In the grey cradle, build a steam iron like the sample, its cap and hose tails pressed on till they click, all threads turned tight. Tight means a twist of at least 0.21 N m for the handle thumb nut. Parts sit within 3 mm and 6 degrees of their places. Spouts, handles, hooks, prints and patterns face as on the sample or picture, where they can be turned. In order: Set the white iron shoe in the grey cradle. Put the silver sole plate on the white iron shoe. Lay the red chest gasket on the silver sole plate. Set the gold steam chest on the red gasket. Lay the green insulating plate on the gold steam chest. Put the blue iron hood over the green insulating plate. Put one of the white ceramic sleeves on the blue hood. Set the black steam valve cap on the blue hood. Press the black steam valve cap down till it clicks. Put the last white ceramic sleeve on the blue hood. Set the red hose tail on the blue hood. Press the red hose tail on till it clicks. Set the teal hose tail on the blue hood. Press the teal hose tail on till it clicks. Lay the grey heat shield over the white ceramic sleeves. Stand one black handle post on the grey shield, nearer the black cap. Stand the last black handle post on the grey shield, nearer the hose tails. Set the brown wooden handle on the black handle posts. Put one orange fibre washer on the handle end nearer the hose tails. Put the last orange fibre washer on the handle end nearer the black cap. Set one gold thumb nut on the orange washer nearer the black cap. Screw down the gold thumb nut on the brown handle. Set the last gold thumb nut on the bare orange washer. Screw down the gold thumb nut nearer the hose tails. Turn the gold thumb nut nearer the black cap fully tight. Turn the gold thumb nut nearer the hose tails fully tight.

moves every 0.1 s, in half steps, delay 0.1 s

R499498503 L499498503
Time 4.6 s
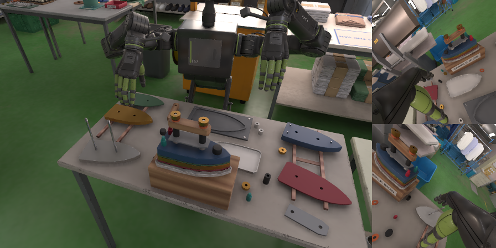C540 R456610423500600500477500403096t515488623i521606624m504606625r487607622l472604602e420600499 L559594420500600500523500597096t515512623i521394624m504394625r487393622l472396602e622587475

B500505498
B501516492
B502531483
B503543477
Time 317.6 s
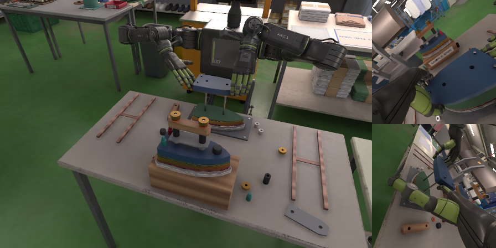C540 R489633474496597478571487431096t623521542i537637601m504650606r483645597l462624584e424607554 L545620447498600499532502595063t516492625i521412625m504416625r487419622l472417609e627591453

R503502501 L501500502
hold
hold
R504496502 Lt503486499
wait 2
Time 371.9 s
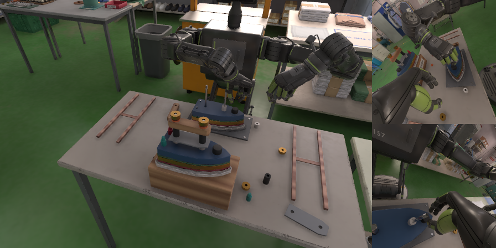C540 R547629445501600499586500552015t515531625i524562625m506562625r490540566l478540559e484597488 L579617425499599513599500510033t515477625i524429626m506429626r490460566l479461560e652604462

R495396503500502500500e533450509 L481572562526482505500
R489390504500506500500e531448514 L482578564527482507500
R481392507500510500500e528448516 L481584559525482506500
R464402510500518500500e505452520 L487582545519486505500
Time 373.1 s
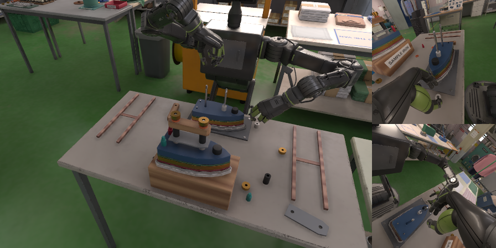C540 R517596451500600501600500503015t515531625i524562625m506562625r490540566l478540559e463578504 L573651443488592538596501529033t515478625i524429626m506429626r490460566l479461560e665617472

R426522516500536500500e432516554
R424522517502536499500e439514554
R426522516502538499500
R426522516502538499500
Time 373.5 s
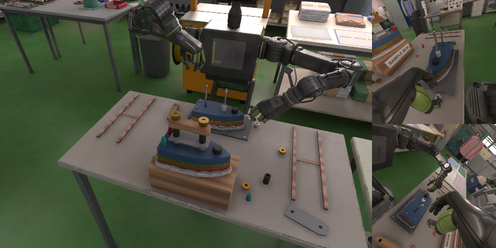C540 R501601454501600501597499475015t515531625i524562625m506562625r490540566l478540559e448581516 L573651443488592538596501529033t515478625i524429626m506429626r490460566l479461560e665617472

R426522516502536499500
R424524517502536499500
R425524518501536502500e463514559
R433520516501534502500e471508557
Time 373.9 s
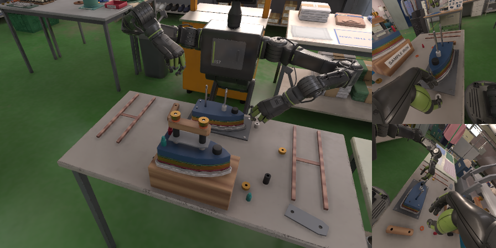C540 R485607457503600502586499449015t515531625i524562625m506562625r490540566l478540559e437586528 L573651443488592538596501529033t515478625i524429626m506429626r490460566l479461560e665617472

R441516514500530500500e476510546
R453514511500524500500e483510535
R467510508500516500500
R484504505500508500500
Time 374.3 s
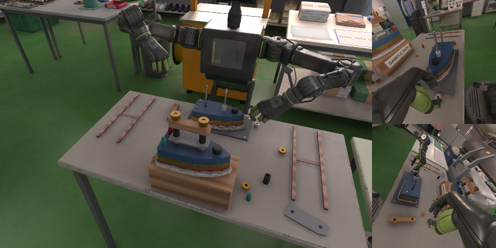C540 R473611459503600502574499432015t515531625i524562625m506562625r490540566l478540559e432588539 L573651443488592538596501529033t515478625i524429626m506429626r490460566l479461560e665617472

R495498503
hold
hold
hold
L499512503t500498500i500502500m500502500
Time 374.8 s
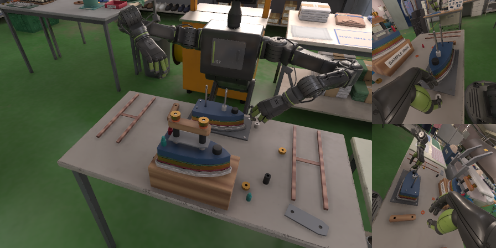C540 R472611459503600502572499431015t515531625i524562625m506562625r490540566l478540559e431589540 L573651443488592538596501529033t515478625i524429626m506429626r490460566l479461560e665617472

L501526502
L501534502
L500536500498498501500
L499532503
